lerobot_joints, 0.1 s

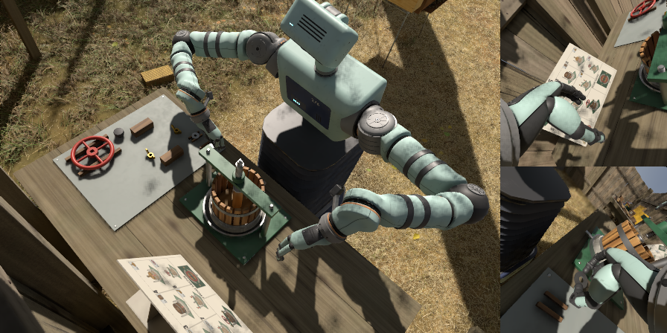R joints 49 72 -33 130 117 -77 -9, 400 -159 53, 0 -1 -100, -1 100 -1, 13, tips 14 21 91, 15 56 92, 5 37 56. L joints 95 99 -58 108 124 -77 34, 543 315 259, 0 0 -100, -91 42 0, 66, tips 13 0 105, 17 -79 106, 4 -79 105. Torso joints 123. Base. Camera 871 414 1042, -43 -36 -83, -73 68 8
{"right_j1.pos": 49.0, "right_j2.pos": 71.5, "right_j3.pos": -33.0, "right_j4.pos": 129.9, "right_j5.pos": 117.2, "right_j6.pos": -77.1, "right_j7.pos": -9.1, "right_grip.pos": 16, "right_thumb_x.pos": 14.1, "right_thumb_y.pos": 20.9, "right_thumb_z.pos": 90.8, "right_index_x.pos": 14.7, "right_index_y.pos": 56.5, "right_index_z.pos": 91.9, "right_middle_x.pos": 5.1, "right_middle_y.pos": 36.6, "right_middle_z.pos": 56.4, "left_j1.pos": 95.2, "left_j2.pos": 98.9, "left_j3.pos": -57.6, "left_j4.pos": 108.4, "left_j5.pos": 123.8, "left_j6.pos": -77.0, "left_j7.pos": 33.8, "left_grip.pos": 82, "left_thumb_x.pos": 12.7, "left_thumb_y.pos": -0.1, "left_thumb_z.pos": 104.6, "left_index_x.pos": 17.5, "left_index_y.pos": -79.0, "left_index_z.pos": 105.6, "left_middle_x.pos": 3.8, "left_middle_y.pos": -79.2, "left_middle_z.pos": 105.4, "t1.pos": 123.3, "forward.pos": 0.0, "left.pos": 0.0, "turn_left.pos": 0.0}

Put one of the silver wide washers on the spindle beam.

{"right_j1.pos": 59.8, "right_j2.pos": 67.4, "right_j3.pos": -36.9, "right_j4.pos": 132.2, "right_j5.pos": 115.6, "right_j6.pos": -79.6, "right_j7.pos": 5.1, "right_grip.pos": 0, "right_thumb_x.pos": 14.1, "right_thumb_y.pos": 24.9, "right_thumb_z.pos": 88.8, "right_index_x.pos": 14.5, "right_index_y.pos": 52.0, "right_index_z.pos": 90.5, "right_middle_x.pos": 5.1, "right_middle_y.pos": 37.6, "right_middle_z.pos": 54.5, "left_j1.pos": 95.3, "left_j2.pos": 98.9, "left_j3.pos": -57.6, "left_j4.pos": 108.3, "left_j5.pos": 124.0, "left_j6.pos": -77.1, "left_j7.pos": 33.8, "left_grip.pos": 82, "left_thumb_x.pos": 12.6, "left_thumb_y.pos": 0.1, "left_thumb_z.pos": 104.5, "left_index_x.pos": 17.7, "left_index_y.pos": -79.4, "left_index_z.pos": 105.4, "left_middle_x.pos": 3.7, "left_middle_y.pos": -79.5, "left_middle_z.pos": 105.1, "t1.pos": 122.5, "forward.pos": 0.0, "left.pos": 0.0, "turn_left.pos": 0.0}
